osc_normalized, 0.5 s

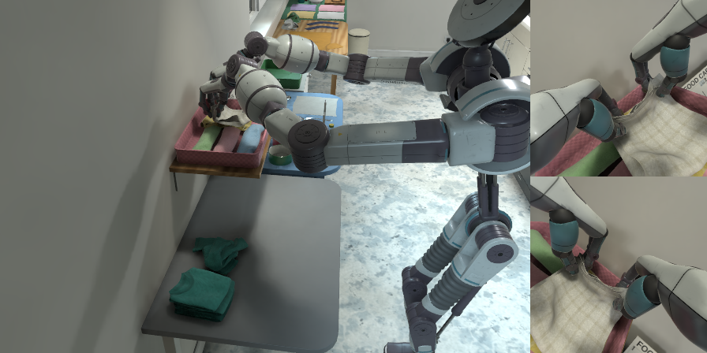R 890 -349 1147, 11 12 -99, 95 27 14, 0, tips 23 52 151, 31 71 155, 6 71 154. L 889 -223 1149, 10 -11 -99, -96 25 -13, 0, tips 23 -45 154, 32 -65 156, 5 -65 155. Base. Camera 456 1285 1892, 13 -82 -56, -99 -15 -1

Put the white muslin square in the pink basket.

[0.033, -0.002, -0.064, -0.014, 0.007, 0.001, 1.00, 0.000, 0.000, 0.000, 0.000, 0.000, 0.000, 0.000, 0.000, 0.000, 0.026, -0.005, -0.056, 0.004, 0.021, 0.001, 1.00, 0.000, 0.000, 0.000, 0.000, 0.000, 0.000, 0.000, 0.000, 0.000, 0.000, 0.000, 0.000]
